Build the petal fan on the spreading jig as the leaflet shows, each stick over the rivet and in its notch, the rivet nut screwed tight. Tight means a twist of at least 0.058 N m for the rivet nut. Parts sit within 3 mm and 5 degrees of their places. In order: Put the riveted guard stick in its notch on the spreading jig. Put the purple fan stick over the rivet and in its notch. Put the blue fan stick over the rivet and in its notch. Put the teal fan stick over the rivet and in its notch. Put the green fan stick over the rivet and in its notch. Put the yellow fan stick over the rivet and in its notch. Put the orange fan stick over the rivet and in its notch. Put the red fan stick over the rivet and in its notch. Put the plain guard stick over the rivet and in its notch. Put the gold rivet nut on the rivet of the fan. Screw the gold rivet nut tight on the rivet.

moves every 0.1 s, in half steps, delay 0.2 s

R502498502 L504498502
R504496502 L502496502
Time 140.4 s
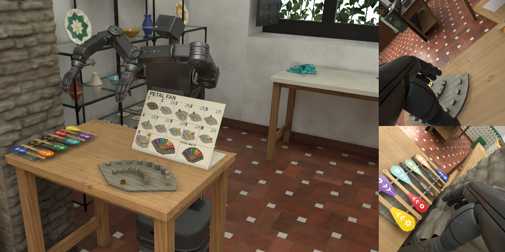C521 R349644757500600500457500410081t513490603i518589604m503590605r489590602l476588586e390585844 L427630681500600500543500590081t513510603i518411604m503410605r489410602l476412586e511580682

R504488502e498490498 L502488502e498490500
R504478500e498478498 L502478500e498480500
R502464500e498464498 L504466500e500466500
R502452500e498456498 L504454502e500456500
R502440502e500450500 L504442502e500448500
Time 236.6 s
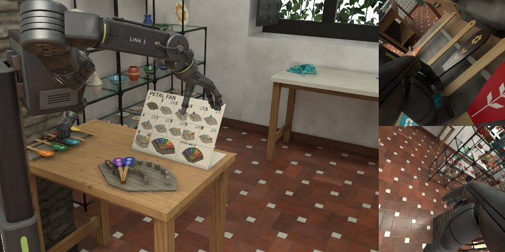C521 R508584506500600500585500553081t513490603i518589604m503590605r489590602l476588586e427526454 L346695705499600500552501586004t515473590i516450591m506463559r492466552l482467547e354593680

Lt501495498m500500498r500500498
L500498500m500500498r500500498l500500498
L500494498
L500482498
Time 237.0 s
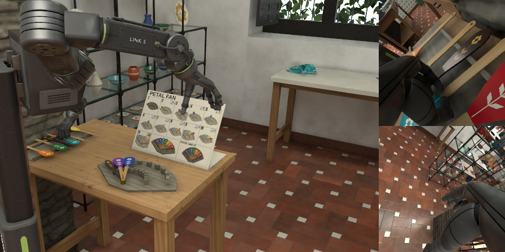C521 R508584506500600500585500553081t513490603i518589604m503590605r489590602l476588586e427526454 L346695705499600500552501586003t514473590i515450591m506463555r492466550l483466545e354593680

L498468498m500499498r499499499l500499499
L506454498500494500500
L520442493500486500500
L543438487500474500500
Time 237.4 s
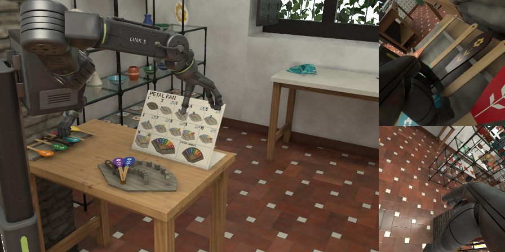C521 R508584506500600500585500553081t513490603i518589604m503590605r489590602l476588586e427526454 L346692705499600500552501586004t515473590i515450591m506462553r492466548l482465543e353590681

L567442480500460500500r500499499
L590454472500448500500e494464508
L610468463500436500500e502476506
L623480454500430500500e510482505
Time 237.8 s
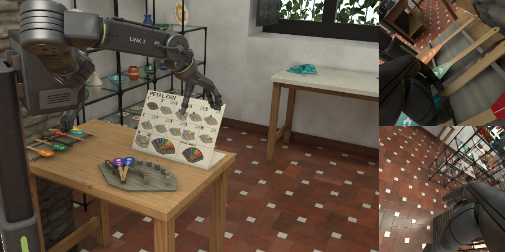C521 R508584506500600500585500553081t513490603i518589604m503590605r489590602l476588586e427526454 L353683703499600500539500592004t515473590i515450591m506462552r491465547l482465543e348582683

L629488448498426500500
L631494442498426498500
L628498438498426498500
L628498432500428498500
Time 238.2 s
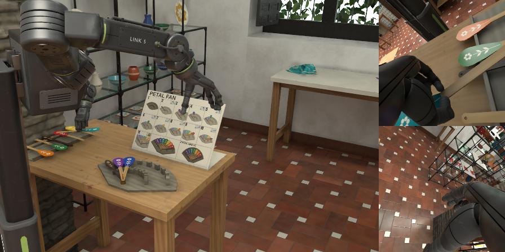C521 R508584506500600500585500553081t513490603i518589604m503590605r489590602l476588586e427526454 L372680696498600500502500600004t515473590i515451591m506462552r491464547l482465543e349578684

L624498426500428500500
L621498420500432500500
L617498417500434498500
L611498413500440498500
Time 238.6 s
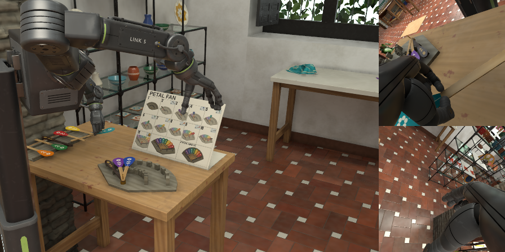C521 R508584506500600500585500553081t513490603i518589604m503590605r489590602l476588586e427526454 L392680685498600500464499593004t515473590i515451591m506462552r491464547l482465543e350578685

L603498412500442498500e534498506
L597498412500448498500
L589500412500452498500
L583500411500456498500
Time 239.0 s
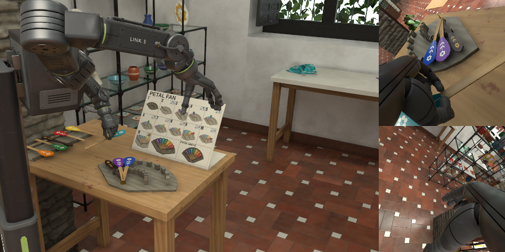C521 R508584506500600500585500553081t513490603i518589604m503590605r489590602l476588586e427526454 L410680672498600499436499577004t515473590i515451591m506462552r491464547l482465543e353577685

L579500409500458498500
L574498407500460500500
L572498405500464500500
L570498402500466500500
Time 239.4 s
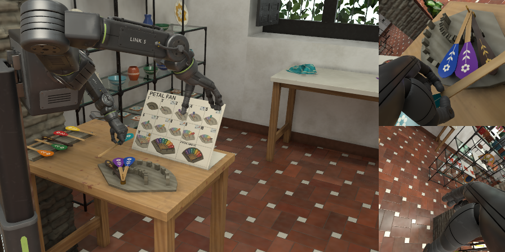C521 R508584506500600500585500553081t513490603i518589604m503590605r489590602l476588586e427526454 L424680658498600499419499559003t515473590i515451591m506462552r491464547l482465543e364576686

L570500396500466500500t500494497r500499500
L566500394500468500500e600520470
L558500396500470500500e578536467
L546500407500476500500e550544471
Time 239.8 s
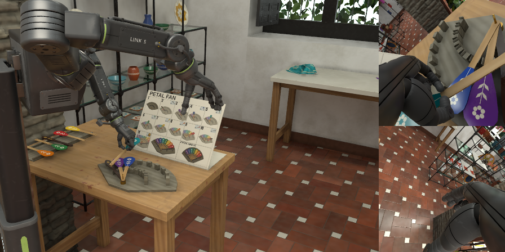C521 R508584506500600500585500553081t513490603i518589604m503590605r489590602l476588586e427526454 L435680642498600498409499542003t515472590i515451591m506462552r492464547l482465543e382575684

L533500424500482500500e534546474
L523500447500488500500e519534483
Le509522489
hold
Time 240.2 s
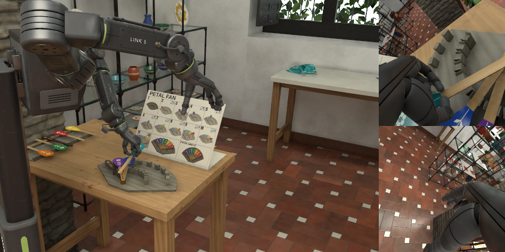C521 R508584506500600500585500553081t513490603i518589604m503590605r489590602l476588586e427526454 L443680627498600498404498530003t514472590i515451591m506462552r492464547l482465543e393581679

hold
hold
hold
hold
hold
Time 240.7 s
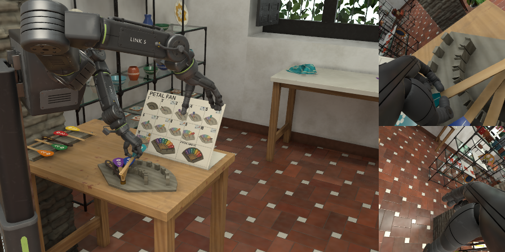C521 R508584506500600500585500553081t513490603i518589604m503590605r489590602l476588586e427526454 L444680625498600498404498528003t514472590i515451592m506462552r492464547l482465543e394583678

hold
L498500502
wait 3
L494496502494496498500
L492494504488492499500e467512510
L494498502484490499500e457520511
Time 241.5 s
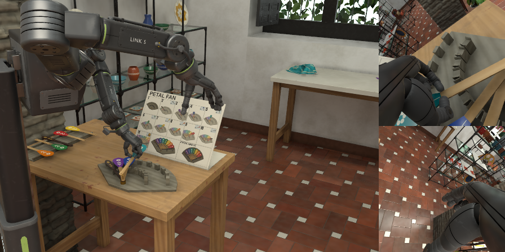C521 R508584506500600500585500553081t513490603i518589604m503590605r489590602l476588586e427526454 L444681625498600498404498528003t514472590i515450592m506462552r492464547l482465543e394583678

L498504502484488499500t501495498i501506497
L500510500486490499500
L500512500490492499500
hold
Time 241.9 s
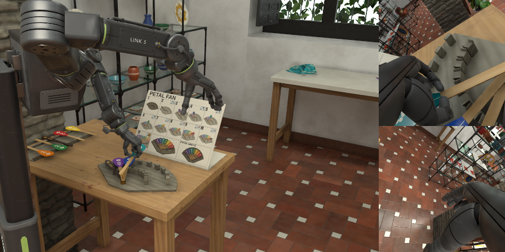C521 R508584506500600500585500553081t513490603i518589604m503590605r489590602l476588586e427526454 L444680625498600491403500524004t514472590i515450592m506462552r492464547l482465543e389586679

hold
hold
hold
L500500500504502502500
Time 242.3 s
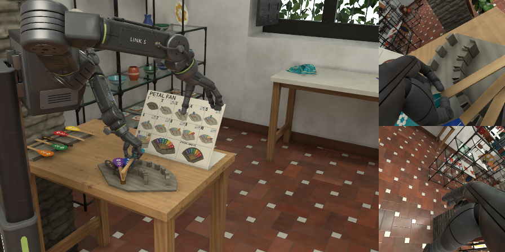C521 R508584506500600500585500553081t513490603i518589604m503590605r489590602l476588586e427526454 L444682625499599486402502520004t514473590i515451592m506462552r492464547l482465543e387588679

L502502500508504504500e520496495
L502510500508506504500
L500516500506504504500e508510494
L498514498e500514494
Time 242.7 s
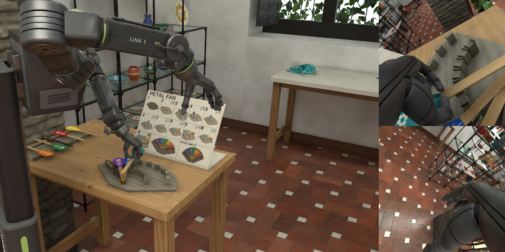C521 R508584506500600500585500553081t513490603i518589604m503590605r489590602l476588586e427526454 L444682625498599488402500521004t514473590i515451592m506462552r492464547l482465543e388588679

hold
hold
hold
hold
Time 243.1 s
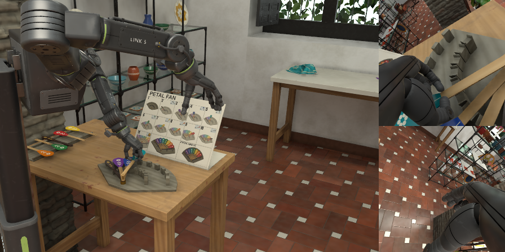C521 R508584506500600500585500553081t513490603i518589604m503590605r489590602l476588586e427526454 L444684625496599490403498522004t514473590i515451592m506462552r492464547l482465543e389589678

L498504500
L498508500
L498510500502500498500
L498508502
hold
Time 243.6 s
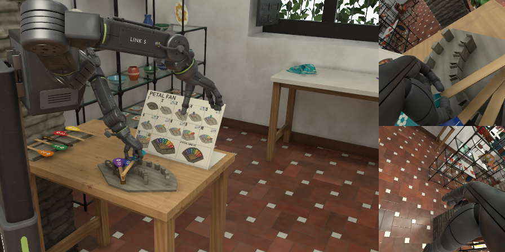C521 R508584506500600500585500553081t513490603i518589604m503590605r489590602l476588586e427526454 L444685625496599490403498522004t514473590i515451592m506462552r492464547l482465543e389590677

L498504500500500500500
L498506500496500500500
L498512500494500502500
L498518502490500503500
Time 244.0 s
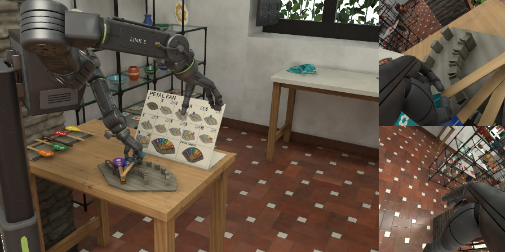C521 R508584506500600500585500553081t513490603i518589604m503590605r489590602l476588586e427526454 L444686625497600491403499522004t514473590i515451592m506462552r492464547l482465543e388591677

L498520502488500503500
L498518502488500503500
L498514502
L498508502494500500500
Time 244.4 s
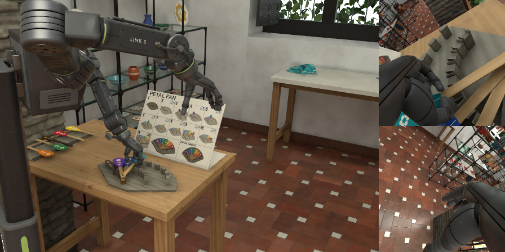C521 R508584506500600500585500553081t513490603i518589604m503590605r489590602l476588586e427526454 L444688625495599487403499523004t514473591i515451592m506462552r492464547l482465543e388593677

L498504500
hold
L498500500500500500500
hold
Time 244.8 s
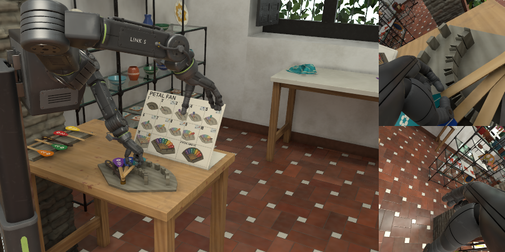C521 R508584506500600500585500553081t513490603i518589604m503590605r489590602l476588586e427526454 L444690625495598483403499523004t514473591i515451592m506462552r492464547l482465543e387594676

hold
Lt501497499i501503499
L498500500t500499500i500500501
Lt500501500i500499500
Lt500502500i500498500
Lt500503500i500497500
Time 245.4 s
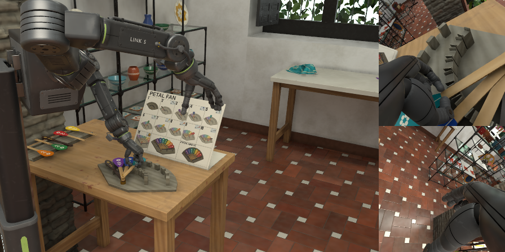C521 R508584506500600500585500553081t513490603i518589604m503590605r489590602l476588586e427526454 L445690625494598483403498523004t514473591i515451592m506462552r492464547l482465543e388594676

Lt500503500i499495500m500501504r500500502l500502502
Lm500501505r500502505l500502504
Lm500500505r500501503l500502504
Lm500500505r500501505l500500502
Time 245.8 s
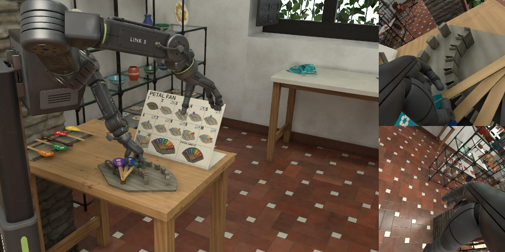C521 R508584506500600500585500553081t513490603i518589604m503590605r489590602l476588586e427526454 L445691625494598483403498523008t514476591i515447592m506463553r492464548l482466543e388594676

Lm500500505r500501504l500500501
Ll501500501
L498500500
Lr500500501l500500501
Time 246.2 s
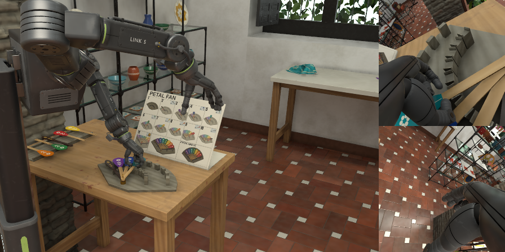C521 R508584506500600500585500553081t513490603i518589604m503590605r489590602l476588586e427526454 L445691625494598483403498523010t514477591i514445592m506463560r492466554l482467547e388594676

Ll500500502
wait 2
L496494500
L496488500
L498476500
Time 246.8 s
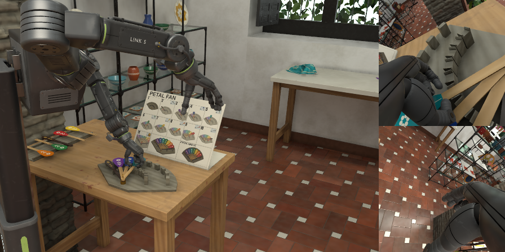C521 R508584506500600500585500553081t513490603i518589604m503590605r489590602l476588586e427526454 L445691625494598483403498523010t514477591i514445592m506463562r492466556l482467550e388594676

L498466500
L495458510
L488460527
L479464551502502500500
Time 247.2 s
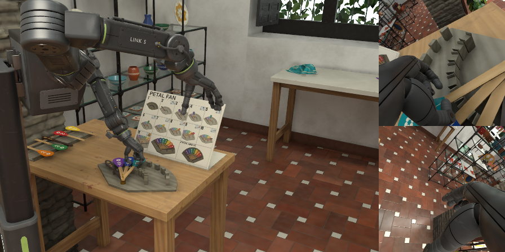C521 R508584506500600500585500553081t513490603i518589604m503590605r489590602l476588586e427526454 L445687625495598483403499523010t514477591i514445592m506463562r492466556l482467550e388592677

L471470576
L456478603504506498500
L444484626504508498500
L430490639504514496500
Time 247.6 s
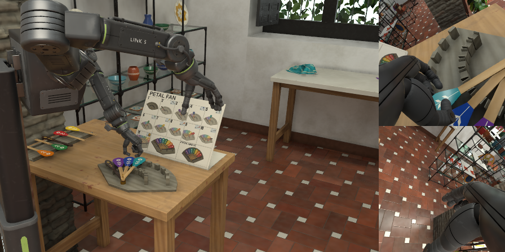C521 R508584506500600500585500553081t513490603i518589604m503590605r489590602l476588586e427526454 L442681633495599484403499523010t514477591i514445592m506463562r492466556l482467550e384586681

L420494641504518496500
L414498632504524496500
L411500622504528496500e426482507
L408500608504532496500e424496501
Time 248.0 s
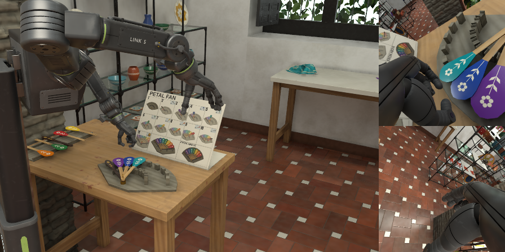C521 R508584506500600500585500553081t513490603i518589604m503590605r489590602l476588586e427526454 L432680655496599486405500531010t514477591i514445592m506463562r492466556l482467550e372578685

L404500598504536496500e424502497
L397500590504540496500e427510492
L391500583506546496500e439510492
L384500575506552494500
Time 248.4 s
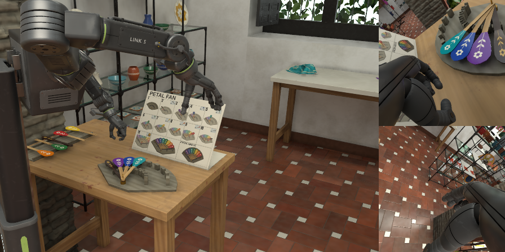C521 R508584506500600500585500553081t513490603i518589604m503590605r489590602l476588586e427526454 L418680672497599489412503547010t514477591i514445592m506463562r492466556l482467550e360576686

L378500566506556494500
L371500556504564494500
L363500548504572494500
L354498537504580494500
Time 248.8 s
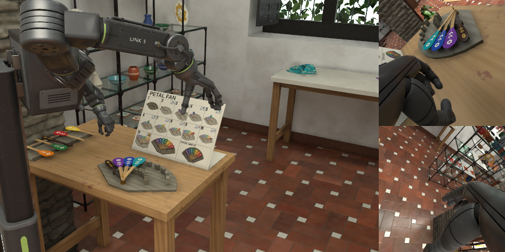C521 R508584506500600500585500553081t513490603i518589604m503590605r489590602l476588586e427526454 L400680685498600492429504570010t514477591i514445592m506463562r492466556l482467550e350577685

L345498527504586496500
L339502514506592496500
L334510504506596496500
L337518494504596496500
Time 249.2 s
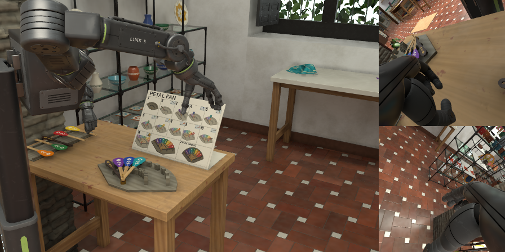C521 R508584506500600500585500553081t513490603i518589604m503590605r489590602l476588586e427526454 L377680691499600495465504593010t514477591i514445592m506463562r492466556l482467550e345577684

L343530486504594498500
L361538480504586500500e473508490
L383542479504576500500e477512489
L409540480502560500500e485514491
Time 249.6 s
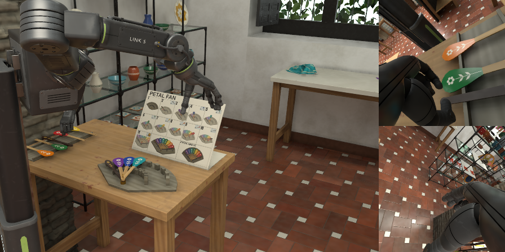C521 R508584506500600500585500553081t513490603i518589604m503590605r489590602l476588586e427526454 L351683691500600498516502599010t514477591i514445592m506463562r492466556l482467550e340577682

L433532482502546500500e492512494
L455522487502530500500e498506498
L475512491
hold
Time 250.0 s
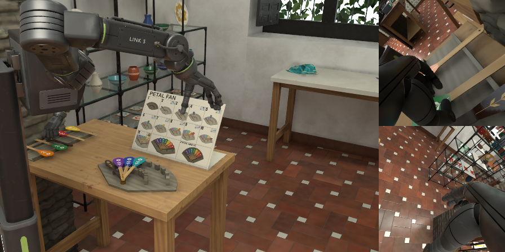C521 R508584506500600500585500553081t513490603i518589604m503590605r489590602l476588586e427526454 L336689689500600499547500589010t514477591i514445592m506463562r492466556l482467550e337579681

hold
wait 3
L500500498
L502500498
hold
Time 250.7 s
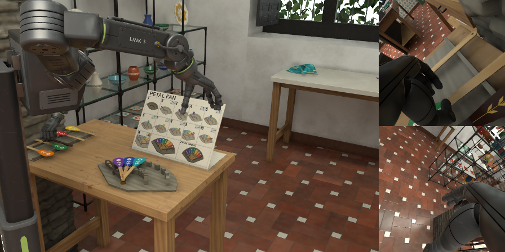C521 R508584506500600500585500553081t513490603i518589604m503590605r489590602l476588586e427526454 L334690688500600500551500586010t514477591i514445592m506463562r492466556l482467550e337579681

hold
L500500498
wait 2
L504504496500502500500
L508506496
L510510493
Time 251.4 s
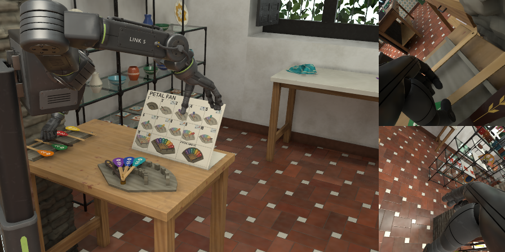C521 R508584506500600500585500553081t513490603i518589604m503590605r489590602l476588586e427526454 L334690688500600500551500586010t514477591i514445592m506463562r492466556l482467550e337579681

L508512496
L504518496
L502522498
L500520498
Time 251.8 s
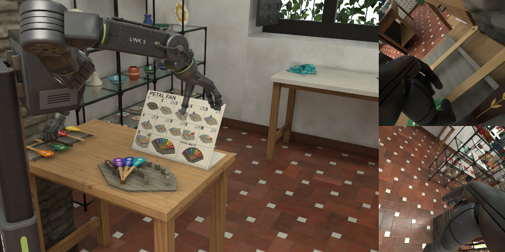C521 R508584506500600500585500553081t513490603i518589604m503590605r489590602l476588586e427526454 L336692687500600500551500586010t514477591i514445592m506463562r492466556l482467550e338580681

L500514500
hold
hold
hold
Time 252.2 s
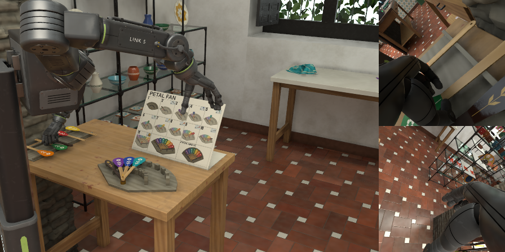C521 R508584506500600500585500553081t513490603i518589604m503590605r489590602l476588586e427526454 L336695687500600500551500586010t514477591i514445592m506463562r492466556l482467550e341583681

hold
Lt501495500i501505500
hold
Lt500496500i500505500
Li501505500
Lt500502499i500501499
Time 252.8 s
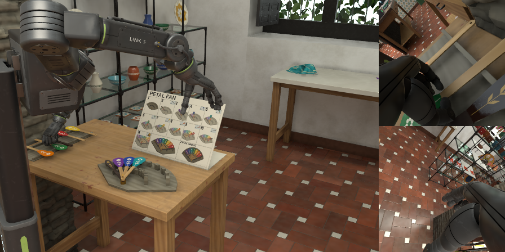C521 R508584506500600500585500553081t513490603i518589604m503590605r489590602l476588586e427526454 L336695687500600500551500586005t515473591i515448592m506463562r492466556l482467550e341583681

Lt500499498i501503497m500500499r500500499l500500499
Lt500498498i500503498m500500497r500500497l500500498
Lt500496499i500504499l501500498
Lt501496498i501505498m500500497l501499498
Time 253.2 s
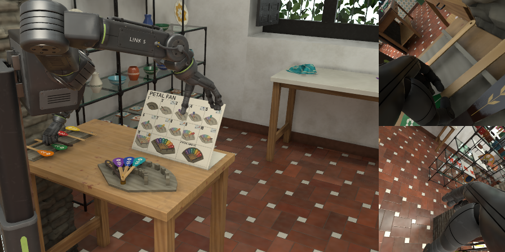C521 R508584506500600500585500553081t513490603i518589604m503590605r489590602l476588586e427526454 L336695687500600500551500586004t515474590i515451591m506463562r492466555l482467549e341583681

Lt501495498m500500497r500500498l501499498
Li501505498r500500498
Lm500500497r500500498l500500498
Lr500500498l500500498
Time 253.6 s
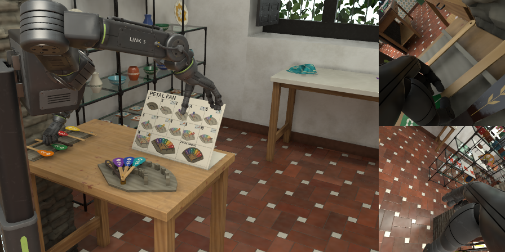C521 R508584506500600500585500553081t513490603i518589604m503590605r489590602l476588586e427526454 L336695687500600500551500586004t515474590i516451591m506463557r492466552l483466546e341583681

L498496498
L498490498m500500498r500500498l500499498
L498476498
L502462500
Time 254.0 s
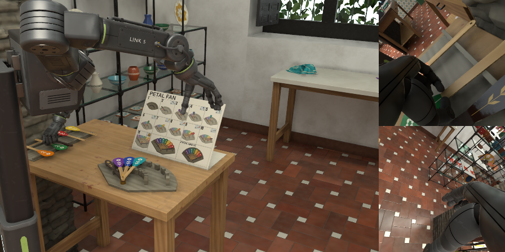C521 R508584506500600500585500553081t513490603i518589604m503590605r489590602l476588586e427526454 L336695687500600500551500586004t515474590i516451592m506463555r492466550l482466544e341583681

L518448503502498500500m500499499r500499499l500499499
L541440508506494498500
L569442512512490493500
L597448514517484491500
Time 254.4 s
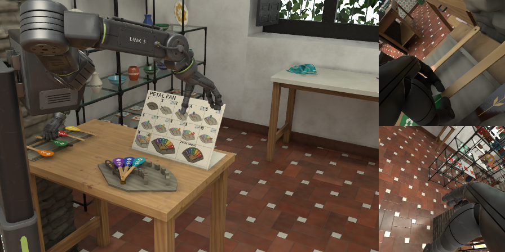C521 R508584506500600500585500553081t513490603i518589604m503590605r489590602l476588586e427526454 L337689688500600501551499586004t515474590i516451592m506462553r492466548l482465543e337579681

L627462514523478489500r499499499
L649474511525474488500
L659486506525470490500
L660492498524468493500
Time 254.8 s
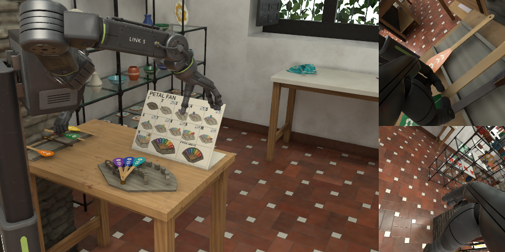C521 R507584506500600500585500553081t513490603i518589604m503590605r489590602l476588586e427526454 L353681690504599511543489589004t515474590i516452592m506462553r491465547l482465542e334573681

L652496489520466495500
L645498481518466495500
L635498474514464497500
L630498468510462497500
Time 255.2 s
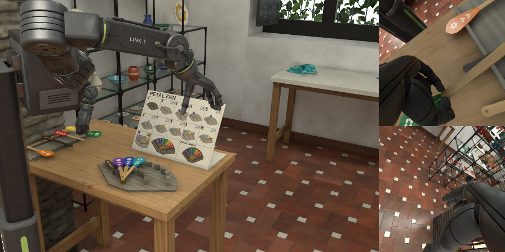C521 R508584506500600500585500553081t513490603i518589604m503590605r489590602l476588586e427526454 L378680690504597524527476593004t515474590i516452592m506462553r491464547l482465542e341575683

L624498460508462500500
L621498453506460500500
L615500445502458502500
L610500437500456502500
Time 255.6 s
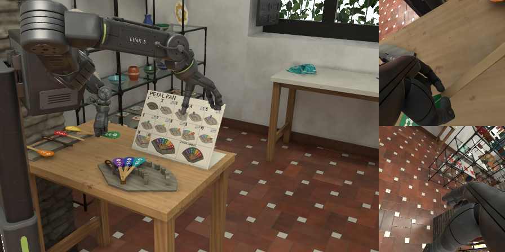C521 R508584506500600500585500553081t513490603i518589604m503590605r489590602l476588586e427526454 L399680685499595530507470595004t515474590i516452592m506462553r491464547l482465542e352578685

L606498431496454502500
L602498426494454500500
L595498420492452498500
L589498416490452499500
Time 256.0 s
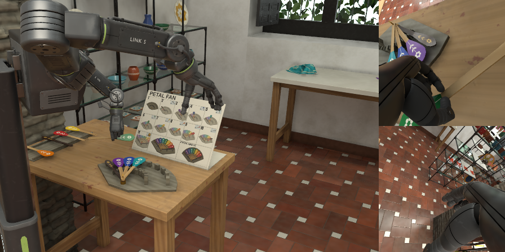C521 R508584506500600500585500553081t513490603i518589604m503590605r489590602l476588586e427526454 L416680675490595529485470594004t515474590i516452592m506462553r491464547l482465542e364582685

L579498415488454497500
L571498416488456497500
L561498418488458495500
L553498423488460495500
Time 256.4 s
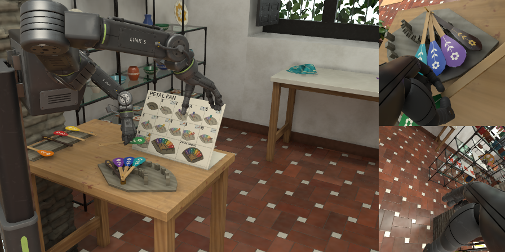C521 R508584506500600500585500553081t513490603i518589604m503590605r489590602l476588586e427526454 L430680662484596521461474588004t515474590i516452592m506462553r491464547l482465542e373585683

L546498427488464493500e529510490
L538498434490468493500e528506492
L532498438490472493500
L529498442492474493500
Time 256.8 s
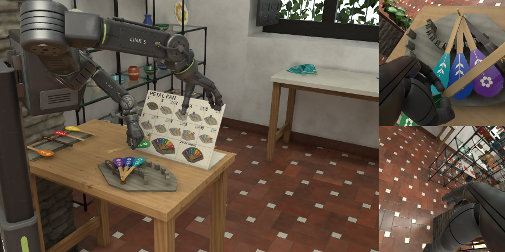C521 R508584506500600500585500553081t513490603i518589604m503590605r489590602l476588586e427526454 L439680649483598511442481579004t515474590i516452592m506462553r491464547l482465542e379587682

L525500448492476493500
L521500451492476493500
L519500453492478494500
L517498453494478494500
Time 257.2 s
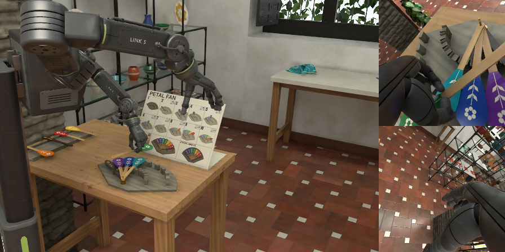C521 R508584506500600500585500553081t513490603i518589604m503590605r489590602l476588586e427526454 L444680640485599504431487571004t515474590i516452592m506462553r491464547l482465542e382588680

L517498453494480492500e499524490
L517498453494482492500e473556482
L515500453494482492500e444590467
L513500457496482492500e427612452
